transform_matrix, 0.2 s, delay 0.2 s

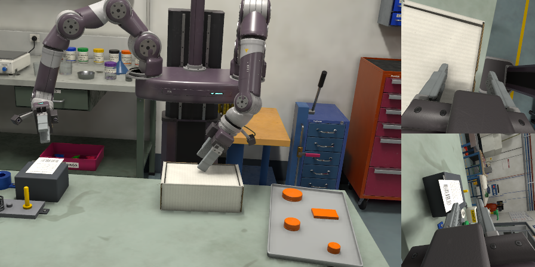R 367 -478 140, 94 25 -23, 24 -3 97, 30. L 444 9 102, -9 -53 -85, -100 3 9, 73. Base. Camera 1756 -102 657, -94 7 -34, 6 100 5
right matrix: -0.240 0.240 0.941 0.367 0.967 -0.025 0.253 -0.478 0.084 0.971 -0.226 0.140; gripper: 0.030
left matrix: 0.019 -0.996 -0.089 0.444 -0.849 0.031 -0.527 0.009 0.528 0.085 -0.845 0.102; gripper: 0.073
base: 0.000 0.000 0.000

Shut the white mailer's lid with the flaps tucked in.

right matrix: -0.240 0.238 0.941 0.367 0.967 -0.027 0.253 -0.472 0.085 0.971 -0.224 0.128
left matrix: 0.025 -0.995 -0.097 0.447 -0.850 0.030 -0.525 0.010 0.525 0.096 -0.845 0.112
